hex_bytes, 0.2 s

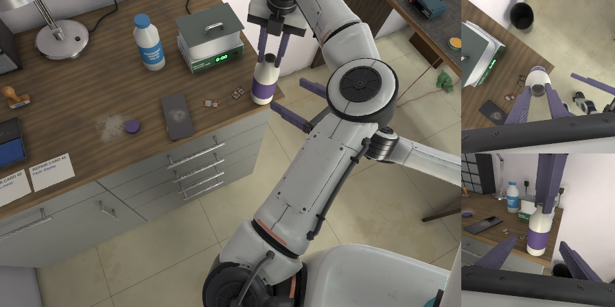R 178 657 454, -62 35 70, 75 0 66, 102. L 119 599 521, 0 100 0, 95 0 -32, 34. Camera 765, 3 92 39, 100 -3 0

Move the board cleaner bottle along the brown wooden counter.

8368059A78008008003FE7FA7F17D680080080095A
